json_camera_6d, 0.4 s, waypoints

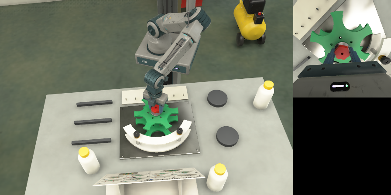R 47 55 1384, 6 61 79, 87 35 -34, 46. Base. Camera 1259, -7 -61 -79
{"arm": {"position": [0.047, 0.055, 1.384], "rotation": [0.489, -0.709, 0.508, 0.870, 0.354, -0.344], "gripper": 0.046}, "base": [0.000, 0.000, 0.000]}

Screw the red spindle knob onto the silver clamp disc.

{"arm": {"position": [0.047, 0.056, 1.384], "rotation": [0.484, -0.711, 0.510, 0.872, 0.350, -0.341], "gripper": 0.057}, "base": [0.000, 0.000, 0.001]}
